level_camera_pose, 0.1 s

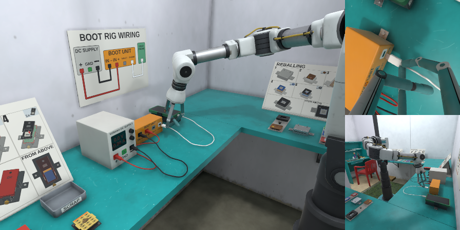R -24 437 945, -23 95 20, 72 31 -62, 29, tips 0 53 155, 6 1 195, -4 2 194. Base. Camera 487, 0 38 93, 100 1 0
R494609486477595520572531438029t500500500i500500500m500500500 B500500500

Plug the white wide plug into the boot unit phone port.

R492609488477595520572531438033i489499496m514497494
